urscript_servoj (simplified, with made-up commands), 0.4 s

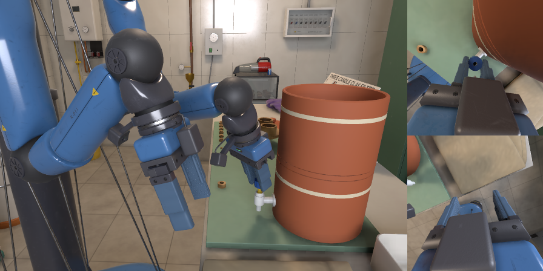R joints 15 -2 136 2 -114 -9, 426 -302 988, 34 -6 -94, -9 -100 3, 75. L joints -41 26 80 -22 -103 78, 527 -59 908, 27 25 -93, 68 -73 0, 29. Torso joints 704. Base. Camera 515 -649 1223, -19 92 -33, 98 19 -1
right: servoj([0.2651, -0.0319, 2.3698, 0.0383, -1.9853, -0.1597])
right: rq_move(51)
left: servoj([-0.7074, 0.4594, 1.4045, -0.3876, -1.7997, 1.3582])
left: rq_move(177)
set_torso([0.704])
set_base([0.000, 0.000, 0.0000])

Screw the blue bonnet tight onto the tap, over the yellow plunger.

left: servoj([-0.7069, 0.4525, 1.3804, -0.3850, -1.7708, 1.3694])
left: rq_move(190)
set_base([0.000, 0.000, -0.0005])
